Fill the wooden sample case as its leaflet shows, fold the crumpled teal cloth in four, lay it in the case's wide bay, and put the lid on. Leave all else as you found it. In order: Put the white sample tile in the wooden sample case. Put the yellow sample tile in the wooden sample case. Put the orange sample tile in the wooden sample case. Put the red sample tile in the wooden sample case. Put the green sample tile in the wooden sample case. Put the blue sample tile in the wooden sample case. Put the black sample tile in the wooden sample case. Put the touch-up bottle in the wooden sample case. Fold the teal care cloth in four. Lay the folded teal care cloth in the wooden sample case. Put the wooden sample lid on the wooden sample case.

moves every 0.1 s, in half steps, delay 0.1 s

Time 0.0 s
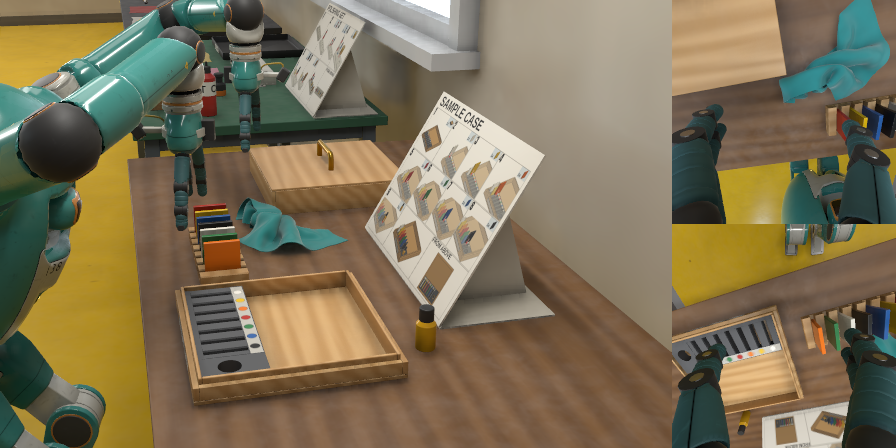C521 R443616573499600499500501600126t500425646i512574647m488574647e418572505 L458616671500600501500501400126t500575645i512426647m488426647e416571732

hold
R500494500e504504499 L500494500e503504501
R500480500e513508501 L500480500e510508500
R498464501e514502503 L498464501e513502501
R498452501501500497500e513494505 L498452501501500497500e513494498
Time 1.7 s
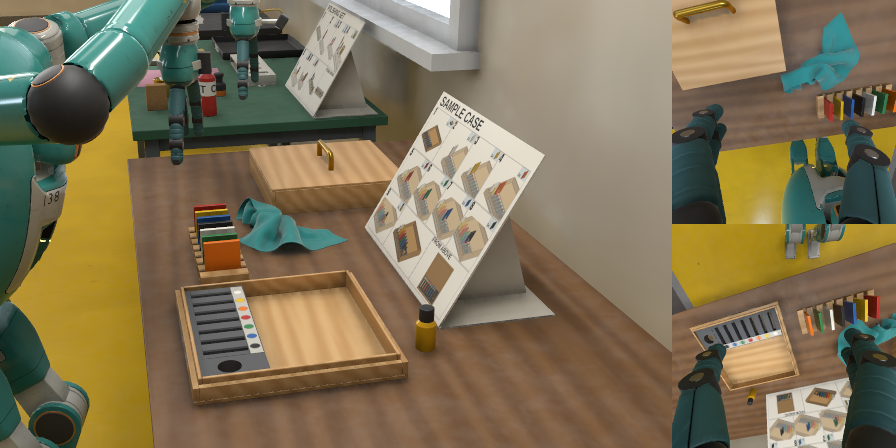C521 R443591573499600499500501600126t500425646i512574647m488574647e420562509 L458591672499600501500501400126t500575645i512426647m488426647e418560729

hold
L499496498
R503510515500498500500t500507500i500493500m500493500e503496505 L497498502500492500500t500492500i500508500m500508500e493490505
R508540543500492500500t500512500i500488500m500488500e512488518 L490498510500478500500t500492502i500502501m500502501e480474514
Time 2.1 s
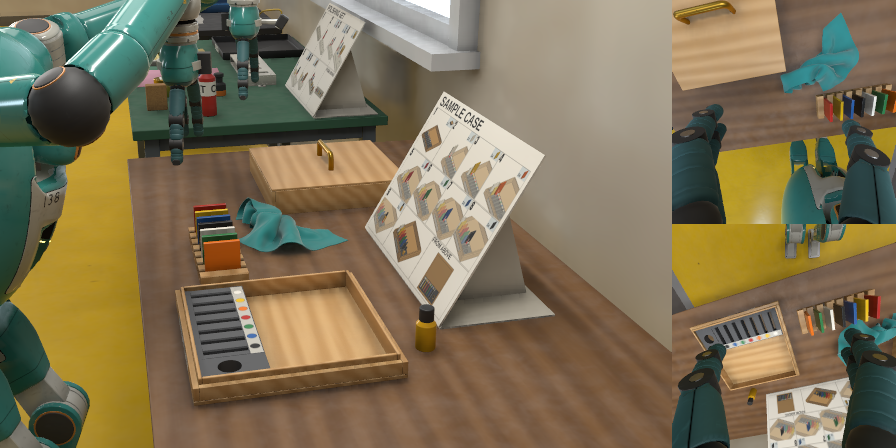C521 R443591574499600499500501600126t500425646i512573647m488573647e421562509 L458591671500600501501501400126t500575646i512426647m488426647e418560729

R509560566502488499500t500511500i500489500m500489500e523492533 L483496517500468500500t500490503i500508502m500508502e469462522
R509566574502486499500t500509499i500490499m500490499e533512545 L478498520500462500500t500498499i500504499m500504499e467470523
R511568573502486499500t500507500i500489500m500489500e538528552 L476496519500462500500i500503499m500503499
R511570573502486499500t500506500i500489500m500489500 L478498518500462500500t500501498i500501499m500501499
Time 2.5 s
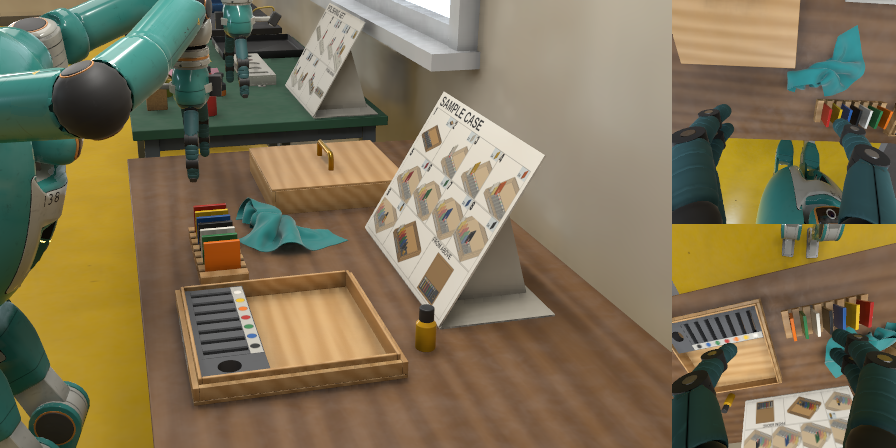C521 R445604587500600499491501600102t500439646i512559647m488559647e425562516 L454591675500600501525501403113t500566647i512435648m488435648e413554732

R512568570502486499500t500506500i500488500m500488500 L480498516500462500500t500498499i500502499m500502499
R509562566502484499500t500507500i500489500m500489500 L480496516500462500500t500494502i500506501m500506501
R508566558502486499500t500507500i500489500m500489500 L481498518500462500500t500499500i500501500m500501500
R507578542t500508500i500488500m500488500 L479498519500462500500t500495501i500504501m500504501
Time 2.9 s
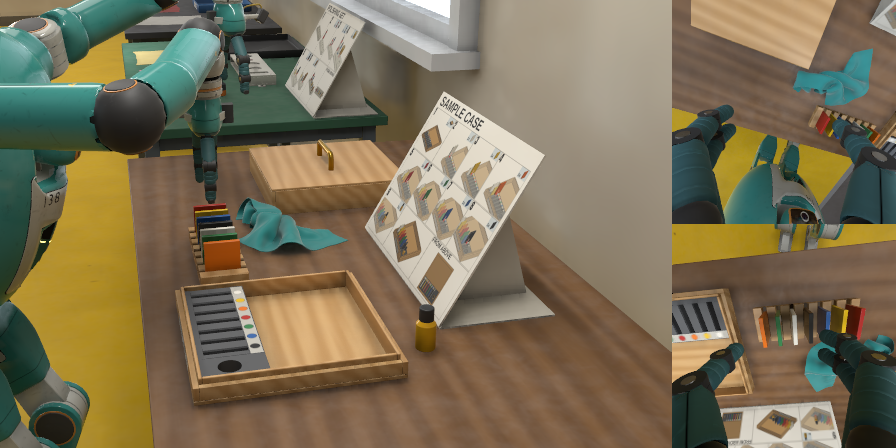C521 R447619602500600500480500598081t500447646i512545647m488545647e433570528 L449591679500600501551501414108t500563646i512438647m488438647e408553736

R504570527t500509500i500488500m500488500 L478498518500462500500t500501499i500499499m500499499
R501538512t500509500i500488500m500488500 L478498518500462500500t500498500i500503500m500503500
R501510502t500509500i500488500m500488500 L480498516500464500500t500503499i500498499m500498499
R500502500t500510500i500488500m500488500 L478498518500464500500
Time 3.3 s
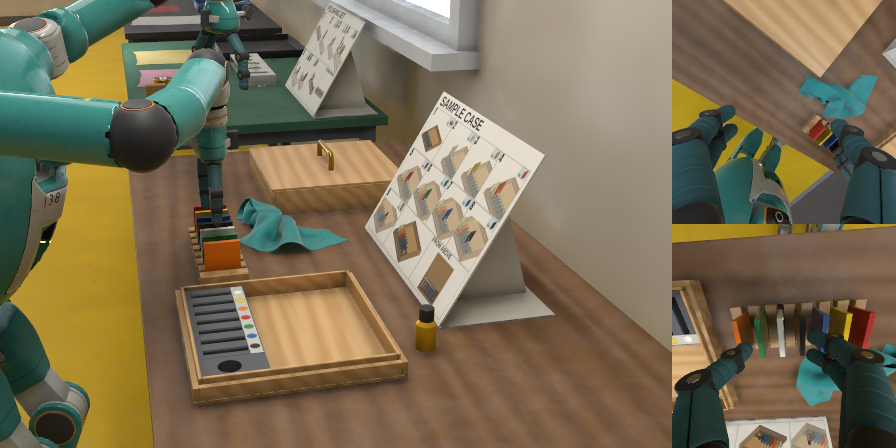C521 R448630607500600500478500598057t500457646i512531647m488531647e435578534 L445590683500600501574501432105t500562646i512439647m488439647e403552740

Rt500512500i500487500m500487500 L478498518500462500500
Rt500512500i500489500m500489500 L480498516498462501500
Rt500513500i500494500m500494500 L481498518498462501500
R500498500t500513500i500496500m500496500 L479498519500462500500
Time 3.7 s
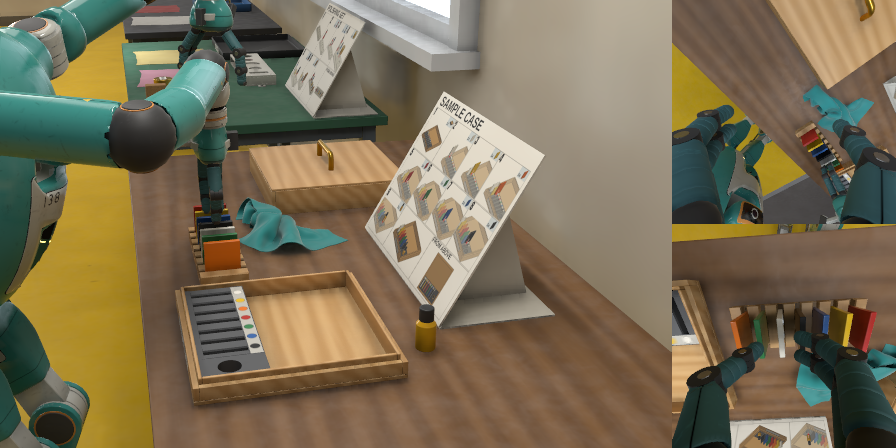C521 R448631607500600500478500598030t500470646i512518647m488518647e435578534 L440590686500600500589500455109t500564646i512438646m488438646e397552743

Rt500507499i500498499m500498499 L478498518500462500500
Rt500505498i500494498m500494498 L480498516500462500500
Rt500503500i500499500m500499500 L481498518500462500500
Rt500504499i500497499m500497499 L478498518500464500500
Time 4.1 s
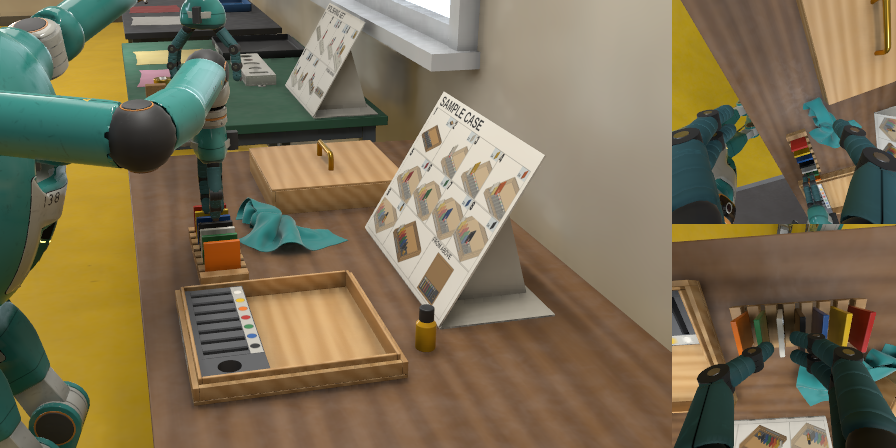C521 R448631607500600500478500598015t500481645i512513646m488513646e435578534 L436590690500600500599500483110t500564646i512437646m488437646e391551746

Rt500510497i500494498m500494498 L483500514500470500500
Rt500501500i500501500m500501500 L491500508
Rt500501500i500500501m500500501
Rt500497502i500504502m500504502
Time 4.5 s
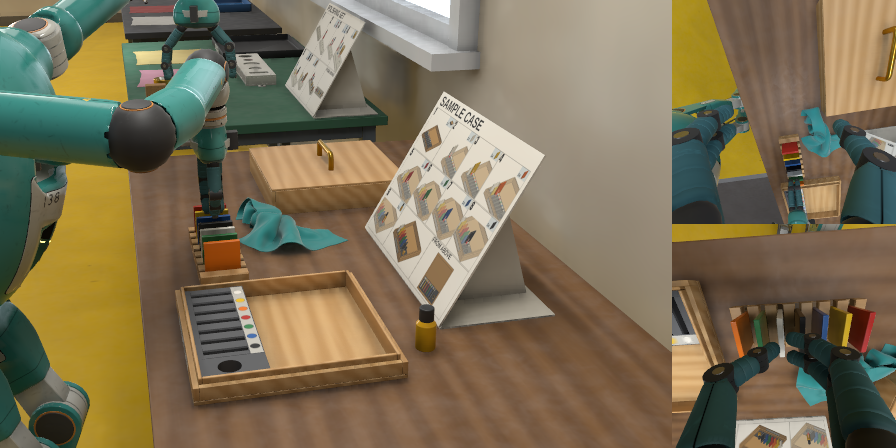C521 R448630607500600500478500598008t500486644i512511645m488511645e435578534 L433590693500600500600500500110t500564646i512437646m488437646e386550748

Ri500503501m500503501
R502508499503498501500
R505528497508498502500
R507536495509500503500
R504530495
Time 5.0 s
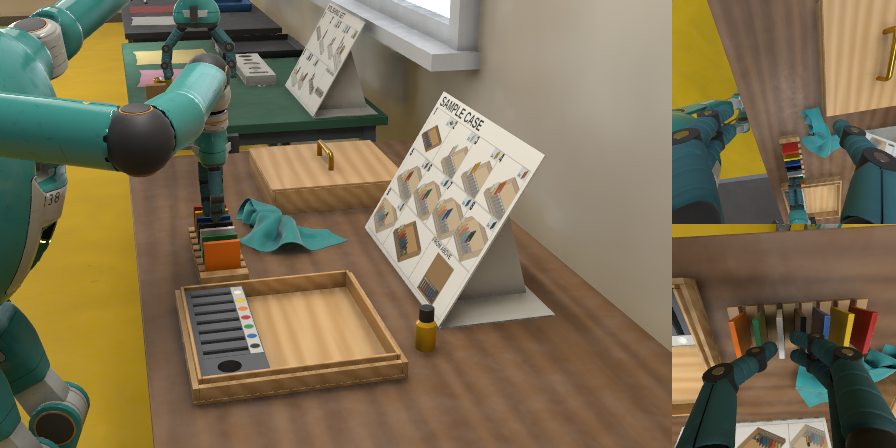C521 R449633607500600503477497597013t500484645i512514647m488514647e435580532 L433590693500600500600500500110t500564646i512437646m488437646e386550748

R502520499
R498518501
R500514500
hold
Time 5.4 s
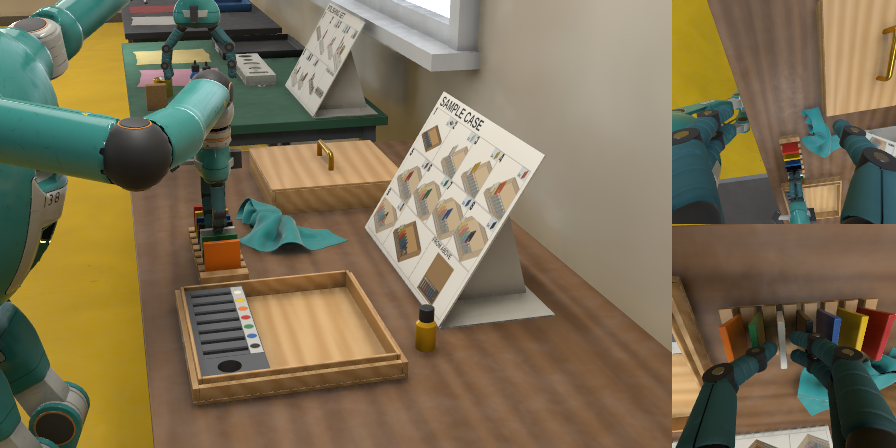C521 R449638606498600505478495597013t500484645i512515647m488515647e434584531 L433590693500600500600500500110t500564646i512437646m488437646e386550748

R500502500
Rt500503500i500496500m500496500
Rt500505500i500495500m500495500
Ri500495500m500495500
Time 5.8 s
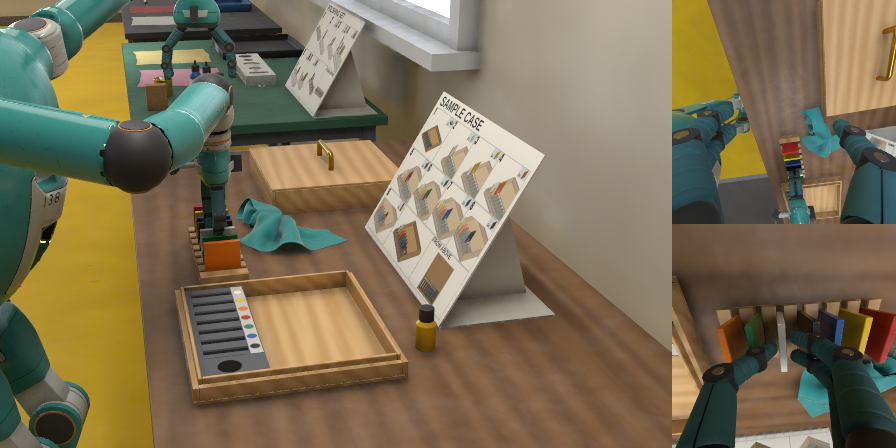C521 R449639606499600505478495597012t500485645i512514647m488514647e434584531 L433590693500600500600500500110t500564646i512437646m488437646e386550748

Rt500505500i500495500m500494500
Rt500499500i500497500m500499500
Rt500506498i500495498m500495498
Rt500512494i500491495m500491495
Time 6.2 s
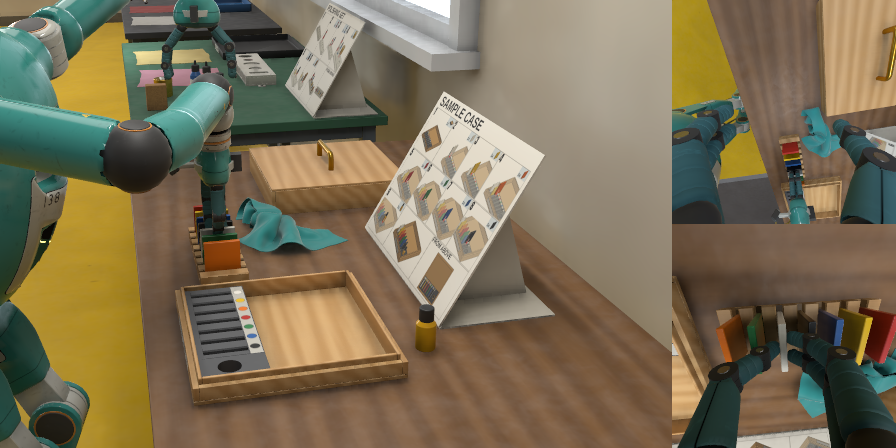C521 R449639606499600505478495597005t500488646i512510647m488510647e434584531 L433590693500600500600500500110t500564646i512437646m488437646e386550748

Rt500518491i500488494m500487494
R500498500
R500478500i500488495
R500450500
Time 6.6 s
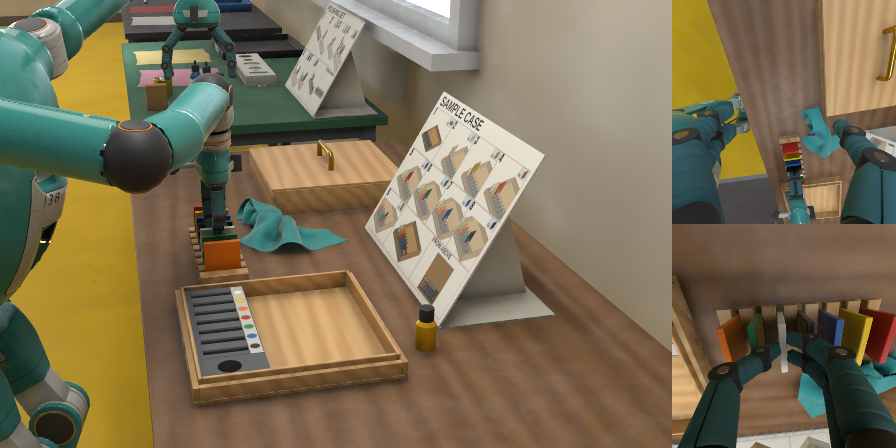C521 R449639606499600505478495597002t500489645i512509646m488509646e434584531 L433590693500600500600500500110t500564646i512437646m488437646e387550748

R500424500e503452501
R499408496e501442497 Le497494499
R500416471501500497500
R500438440501500494500
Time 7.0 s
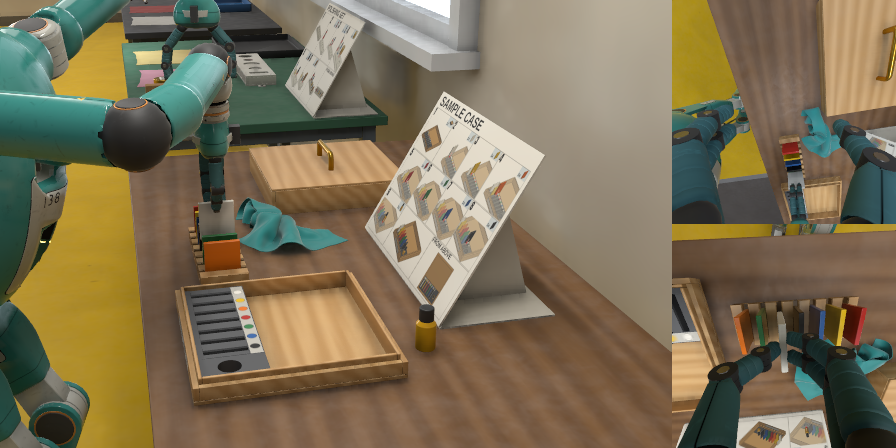C521 R449625606499600505478495597002t500489645i512509646m488509646e434575531 L433590693500600500600500500110t500564646i512437646m488437646e386550748

R499468413502500492500
R500490401502500489500
R499500396502500489500
R499502396502500489500
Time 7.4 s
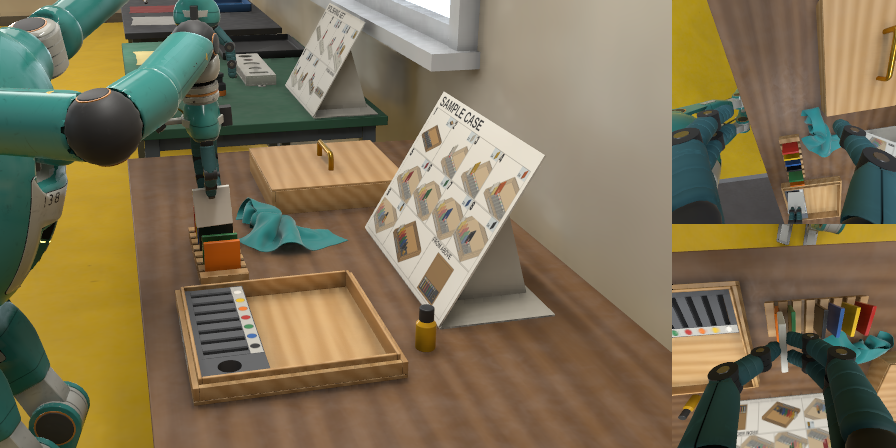C521 R449616589505600507477495597002t500489645i512509646m488509646e426571515 L433590693500600500600500500110t500564646i512437646m488437646e386550748

R498510399502500489500
R499524406502500489500e416492424
R499554435e439502450
R501576470
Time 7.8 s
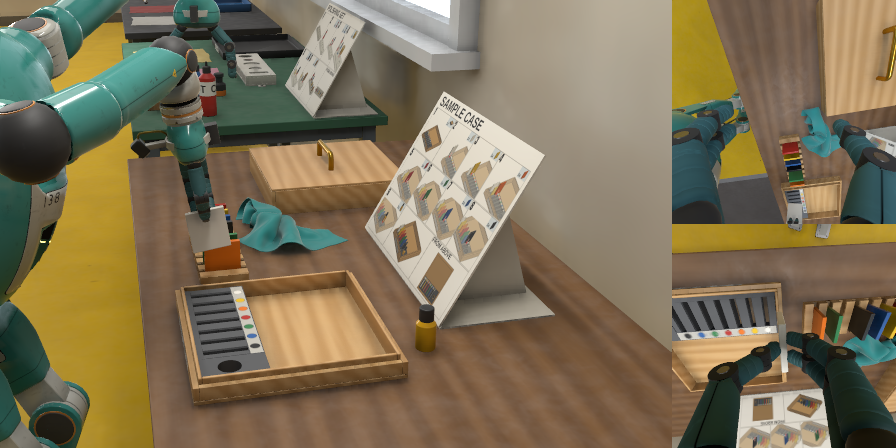C521 R449619568514599509477495597002t500489645i512509646m488509646e409569496 L433590693500600500600500500110t500564646i512437646m488437646e386550748

R502558492
R502526499
R500504500
hold
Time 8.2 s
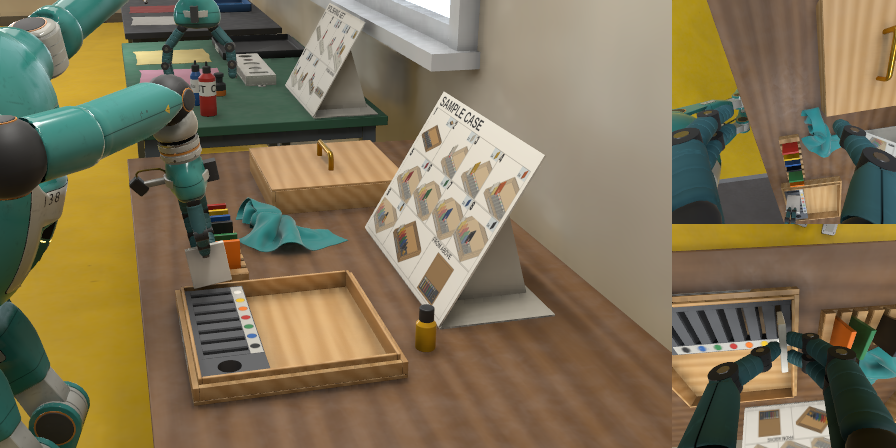C521 R449630564514599509477495597002t500489645i512509646m488509646e405573493 L433590693500600500600500500110t500564646i512437646m488437646e386550748

hold
hold
R500510490512498504500
R501518480522496507500
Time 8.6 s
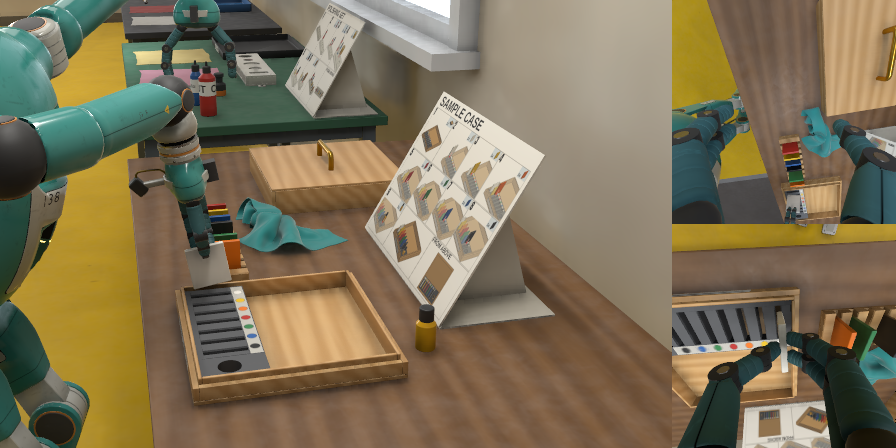C521 R449630564514599509477495597002t500489645i512509646m488509646e405573493 L433590693500600500600500500110t500564646i512437646m488437646e386550748

R502518482518498505500
R500514493
R497510499501500502500
R496508501499500506500
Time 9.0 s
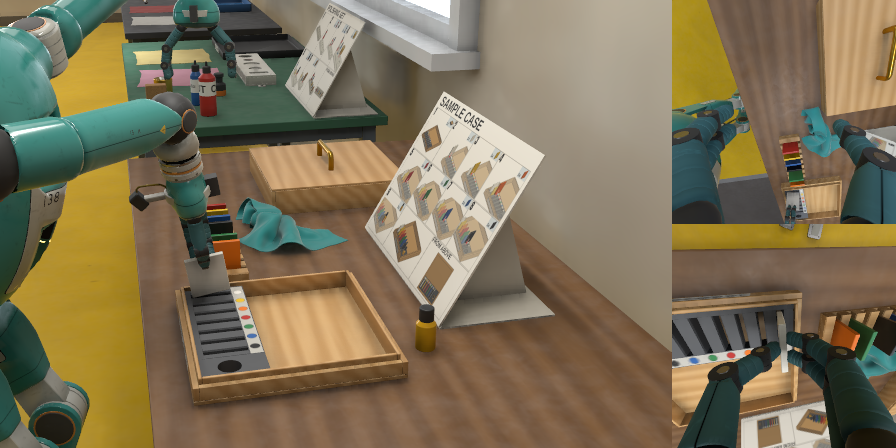C521 R449634561511597520476483595002t500489645i512509646m488509646e399573489 L433589692500600500600500500110t500564646i512437646m488437646e386550748

R504512502496500515500
R513516505494500523500
R512524511495500521500
R506528513496500512500t500512495i500490496m500491496
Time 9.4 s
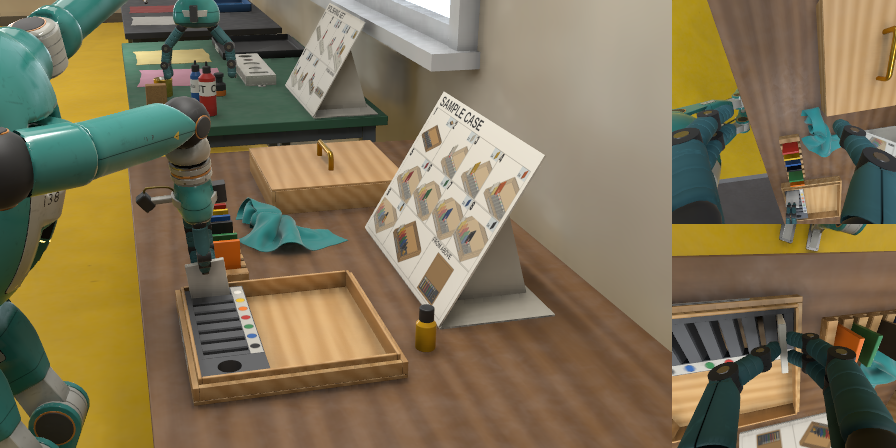C521 R450637562499598517478483596002t500489645i512509646m488509646e406577493 L433590693500600500600500500110t500564646i512437646m488437646e386550748

R503520508t500504499i500497499m500497499
Rt500499500i500501500m500501500
Rt500498500i500502500m500502500
Rt500496500i500503500m500503500
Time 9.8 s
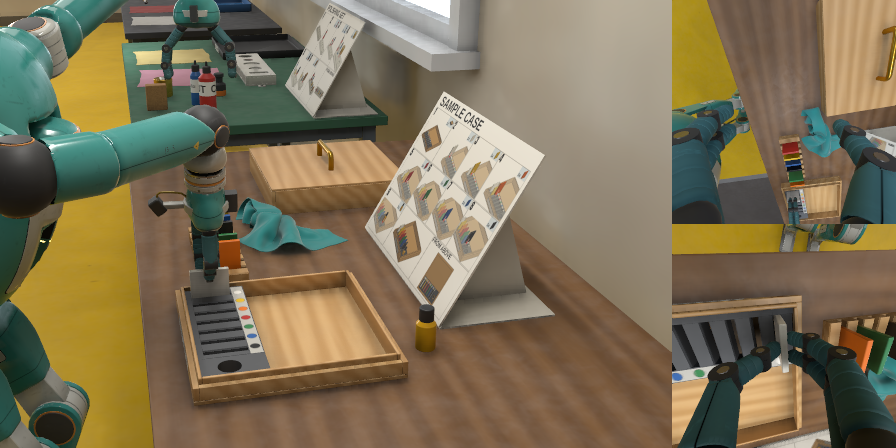C521 R450640563495599516478483596004t500489645i512510647m488510647e408579495 L433589693500600500600500500110t500564646i512437646m488437646e386550748

hold
hold
Ri500502500m500502500
hold
hold
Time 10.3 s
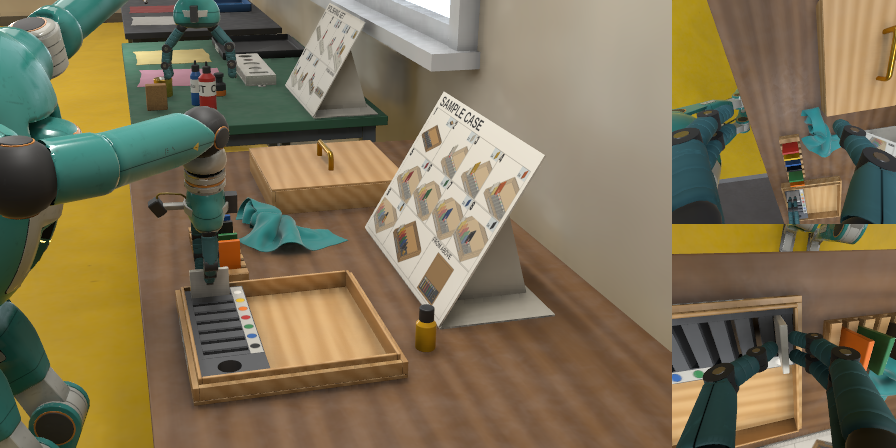C521 R450640563495599516478483596011t500485645i512513647m488514647e408579495 L433590693500600500600500500110t500564646i512437646m488437646e386550748

hold
R499470503
R498444511
R495450542497500499500
R492476576494500499500
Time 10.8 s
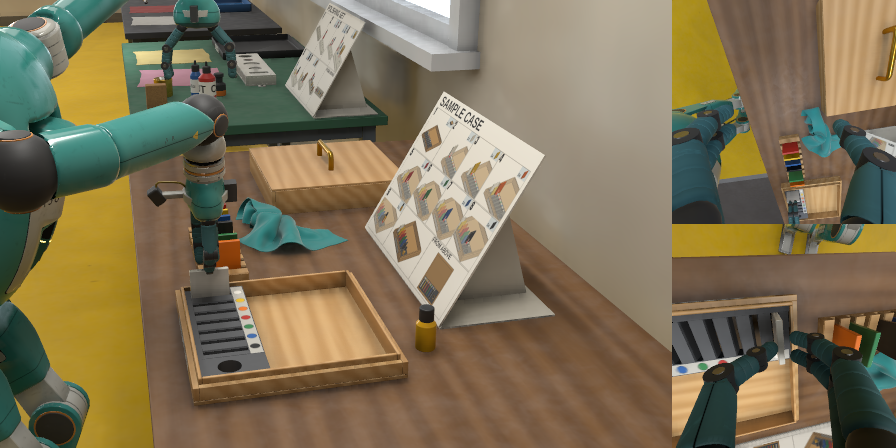C521 R450634564496599516478483596012t500485645i512514647m488514647e408577495 L433589693500600500600500500110t500564646i512437646m488437646e386550748

R491490596494500499500e565506562
R490492602494500499500e566504571
R488492603496500498500e564504579
R488494603496500498500
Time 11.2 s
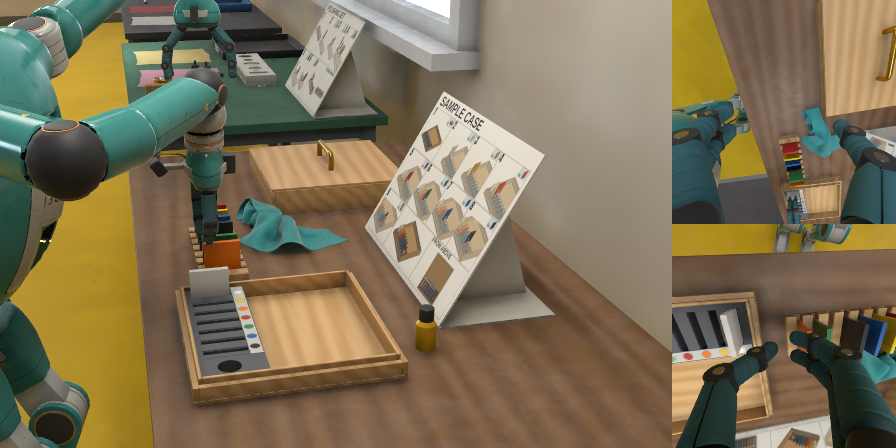C521 R449630583497599512478487597012t500485645i512514647m488514647e421578507 L433590693500600500600500500110t500564646i512437646m488437646e386549748

R490494602496500498500
R488494603494500499500
R488496603494500499500
R490498602494500499500
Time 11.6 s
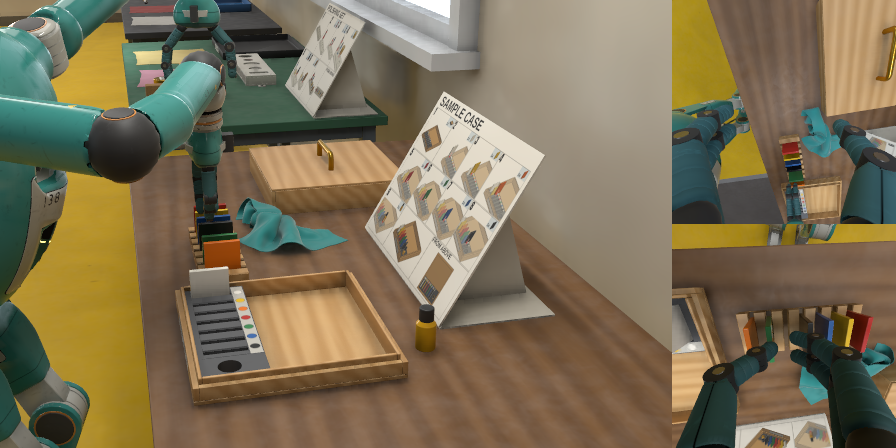C521 R446629605498600508478492597012t500485645i512514647m488514647e433578527 L433590693500600500600500500110t500564646i512437646m488437646e386550748

R490512594
R490526584499498498500
R494522555
R498508521
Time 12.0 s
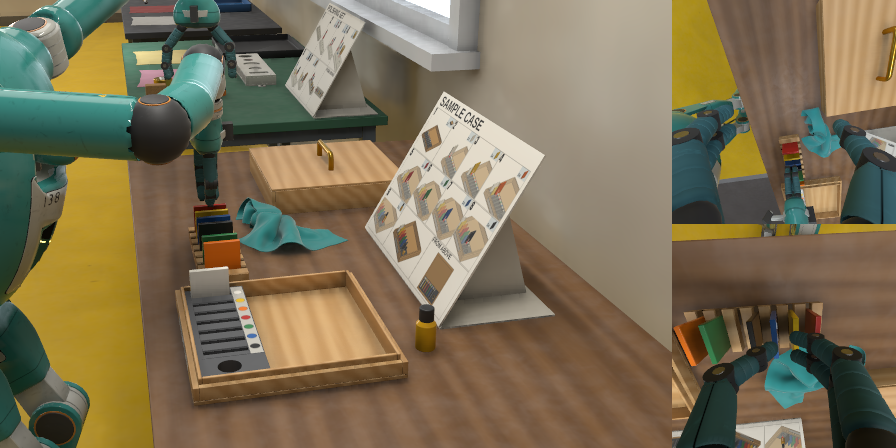C521 R444631625499600505477495597012t500485645i512514647m488514647e439580548 L433590693500600500600500500110t500564646i512437646m488437646e386550748

R499500503
hold
hold
hold
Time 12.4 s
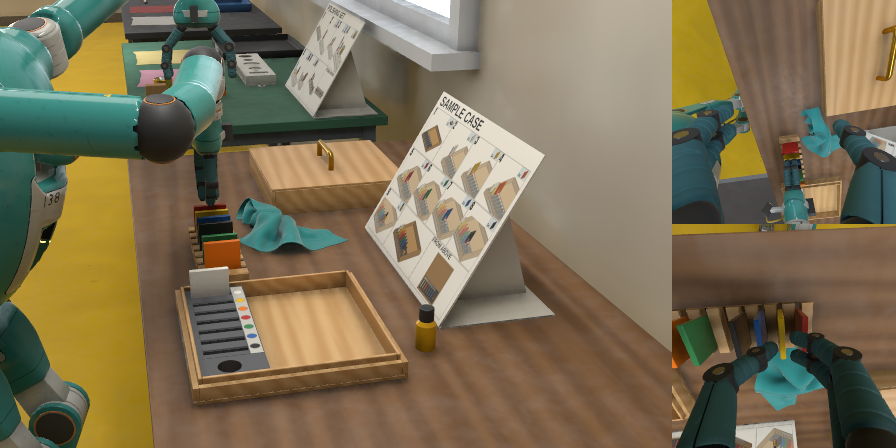C521 R444632628499600505477495597012t500485645i512514647m488514647e439580551 L433590693500600500600500500110t500564646i512437646m488437646e386550748

R500510500
R500520500500502500500
R500522500
R500520500e499504498
R500518500
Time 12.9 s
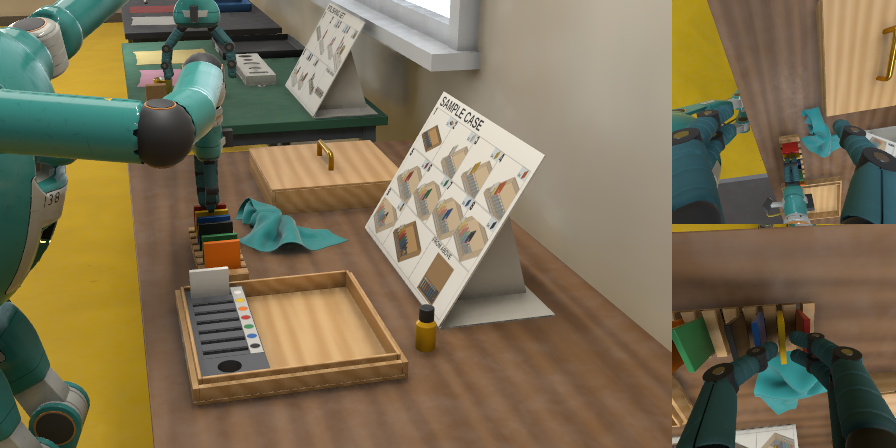C521 R444636628499600505478495597012t500485645i512514647m488514647e439582551 L433590693500600500600500500110t500564646i512437646m488437646e386550748

R502516499
R500510500
hold
hold
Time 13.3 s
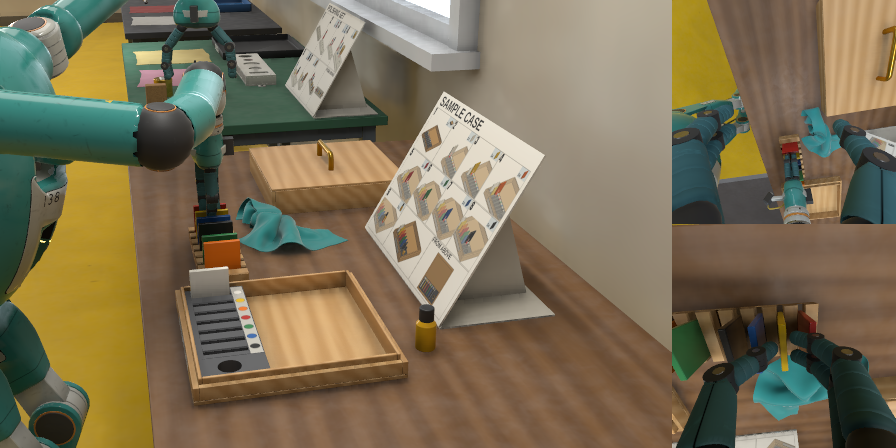C521 R444639628499600505478495597012t500485645i512514647m488514647e439583551 L433590693500600500600500500110t500564646i512437646m488437646e386550748

Rt500503501i500495500m500495500
Rt500504501i500494500
Rt500505500m500495500
Rt500506500i500494500m500494500
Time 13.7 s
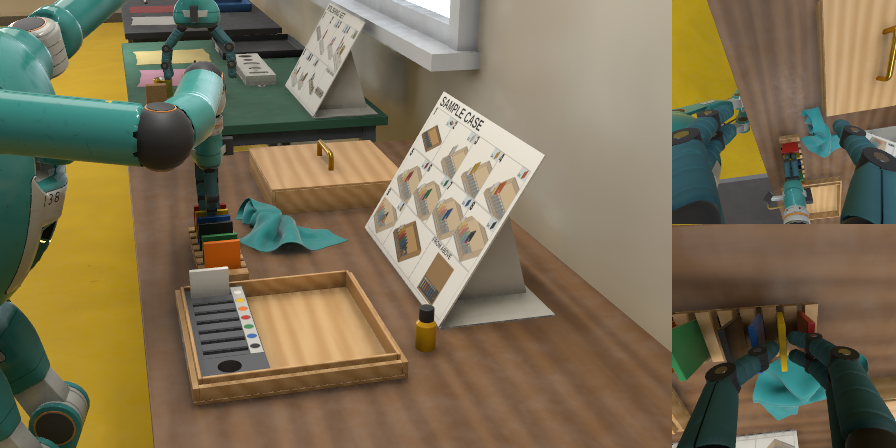C521 R444639628499600505478495597007t500487646i512511647m488511647e439583551 L433590693500600500600500500110t500564646i512437646m488437646e386550748

Rt500502499i500498499m500498499
Rt500508496i500493497m500494497
Rt500514492i500489494m500490494
Rt500518491i500486494m500487494
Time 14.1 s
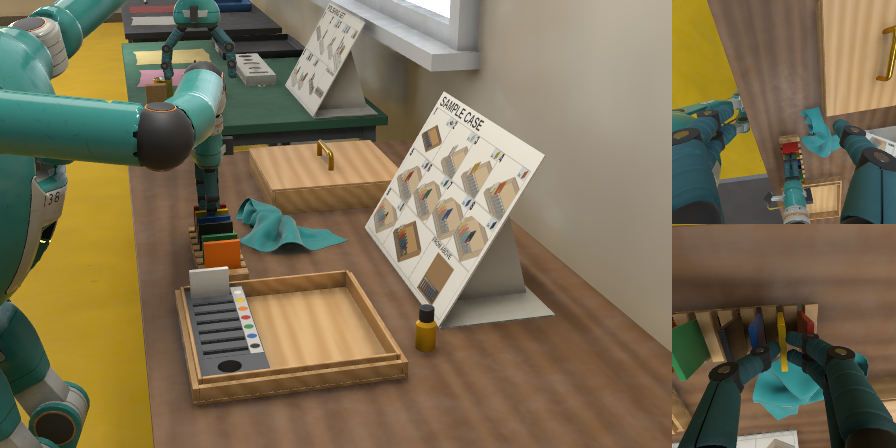C521 R444639628499600505478495597004t500488646i512509647m488509647e439583551 L433590693500600500600500500110t500564646i512437646m488437646e386550748

R500496500i500487494
R500472500
R501442497
R499414496
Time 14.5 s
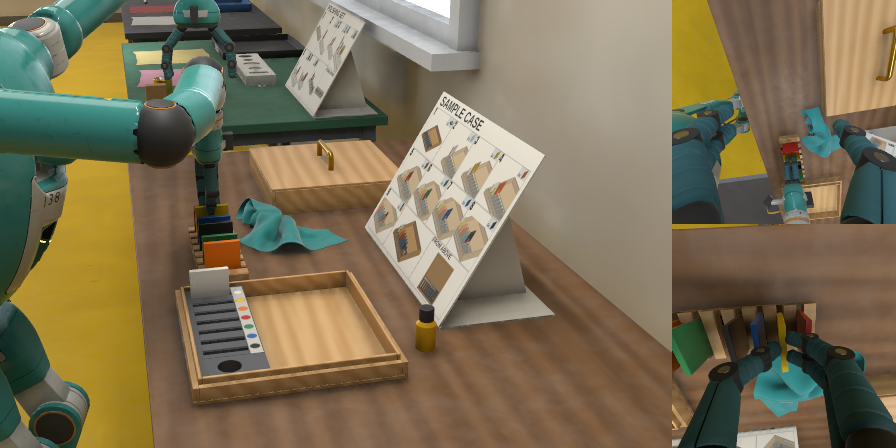C521 R444635628499600505478495597002t500489645i512509647m488509646e439582551 L433590693500600500600500500110t500564646i512437646m488437646e386550748

R499404488
R504424456501500497500
R508454419502500496500
R509480397501500494500e477486399
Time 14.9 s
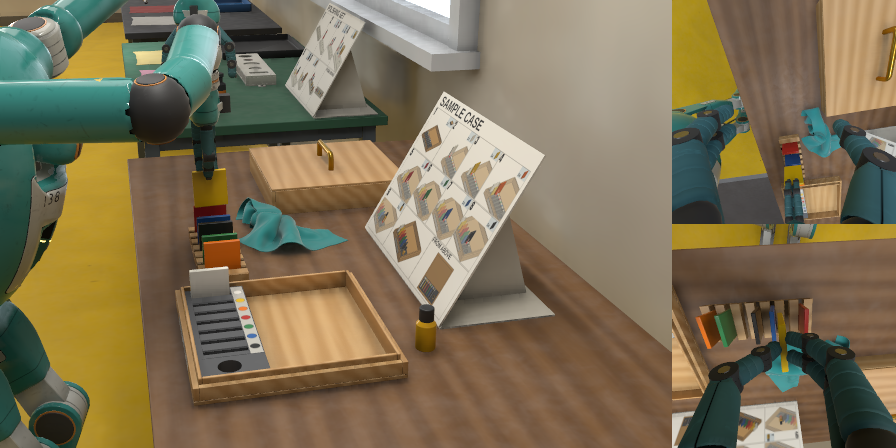C521 R444618621501600506478495597002t500489645i512509647m488509646e438572547 L433590693500600500600500500110t500564646i512437646m488437646e386549748

R510494391501500494500e466492395
R509500389501500494500e457500391
R509500389500500493500e449498397
R509504389500500493500e441498400
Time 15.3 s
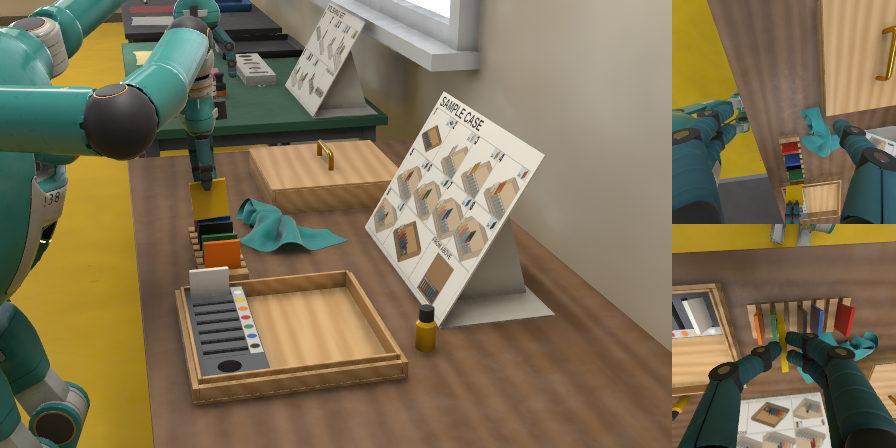C521 R447616595506600507478494597002t500489645i512509647m488509646e428571519 L433590693500600500600500500110t500564646i512437646m488437646e386550748

R509500389500500493500e431492404
R509502389501500494500
R509502389501500494500
R510508391500500493500
